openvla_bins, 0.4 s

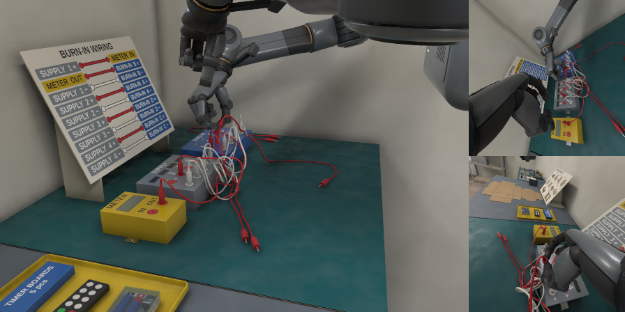R -37 -61 945, 25 96 11, -74 26 -62, 0, tips 17 35 107, 25 57 109, 6 45 63, -13 42 57. L -54 -123 707, -16 91 40, 21 42 -88, 7, tips 17 -30 108, 25 -63 109, 6 -44 75, -13 -40 66. Base. Camera 424, 0 -94 -35

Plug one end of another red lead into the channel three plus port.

90 127 140 101 176 113 1 128 128 128 128 128 128 128 128 128 128 129 127 128 128 128 128 128 128 20 128 128 128 128 128 128 128 128 128 128 128 128 128 128 128
